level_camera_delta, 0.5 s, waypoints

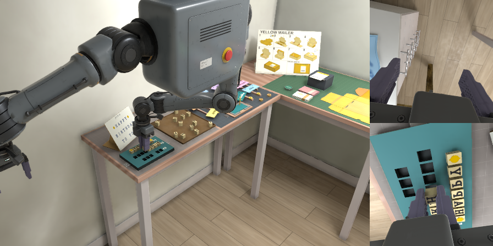R -185 927 1288, 0 100 0, -70 0 71, 18. L -586 792 895, 0 100 0, 71 0 71, 94. Base. Camera 977, 0 53 85, 100 0 0

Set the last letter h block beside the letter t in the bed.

R501506501500500500482 L500500500 B500500500
